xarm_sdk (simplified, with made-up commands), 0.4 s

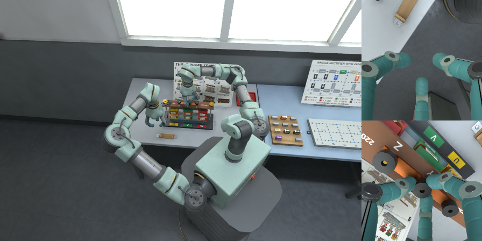R 491 -209 201, 0 -1 -100, 62 79 0, 17, tips 0 -17 146, 16 6 145, -10 13 145. L 472 50 250, 0 1 -100, -96 -27 0, 33, tips 0 25 147, 21 -12 147, -21 -12 146. Base. Camera -120 389 1175, 45 -39 -81, -69 -72 -3
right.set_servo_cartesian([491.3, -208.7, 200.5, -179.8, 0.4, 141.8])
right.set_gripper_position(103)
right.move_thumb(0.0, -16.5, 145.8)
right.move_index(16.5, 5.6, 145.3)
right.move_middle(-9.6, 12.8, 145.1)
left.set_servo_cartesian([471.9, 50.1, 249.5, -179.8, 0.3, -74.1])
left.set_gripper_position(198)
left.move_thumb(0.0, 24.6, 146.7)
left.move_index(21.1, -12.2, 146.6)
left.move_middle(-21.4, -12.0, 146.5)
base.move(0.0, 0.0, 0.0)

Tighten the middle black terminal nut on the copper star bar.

right.set_servo_cartesian([490.3, -207.6, 202.3, -179.8, 0.5, 115.3])
right.set_gripper_position(71)
right.move_thumb(0.0, 6.7, 132.4)
right.move_index(-16.5, 0.4, 125.3)
right.move_middle(9.5, -16.1, 124.1)
left.set_servo_cartesian([471.5, 51.2, 249.7, -179.8, 0.2, -74.1])
left.set_gripper_position(197)
left.move_thumb(0.0, 25.3, 146.2)
left.move_index(20.4, -12.6, 146.7)
left.move_middle(-21.5, -11.7, 146.5)
